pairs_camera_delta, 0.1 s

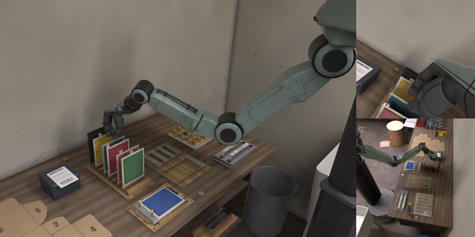R -269 63 1325, -17 90 41, -73 -39 56, 8, tips 19 42 149, 30 69 150, 8 70 150, -13 48 80. Base. Camera 899, 3 -88 -48

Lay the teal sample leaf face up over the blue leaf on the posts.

position x=+0 y=+18 z=+10 rotation rx=+0.0 ry=+0.4 rz=+0.2 grip=-1 thumb thumb_x=+0 thumb_y=+0 thumb_z=+0 index index_x=+0 index_y=+0 index_z=+0 middle middle_x=+0 middle_y=+0 middle_z=-1 ring ring_x=+0 ring_y=+0 ring_z=-1 | base forward=+0 left=+0 turn_left=+0.0
